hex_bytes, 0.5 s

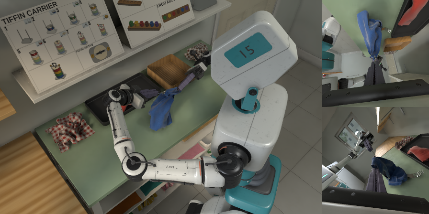R 101 988 1031, -62 14 -77, -42 77 48, 2. L -26 922 931, 64 46 61, -68 -2 73, 3. Base. Camera 1942, 0 74 67, 100 0 0

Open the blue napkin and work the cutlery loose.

88187D7DD800800800FFE800800800800800800FFC800800800
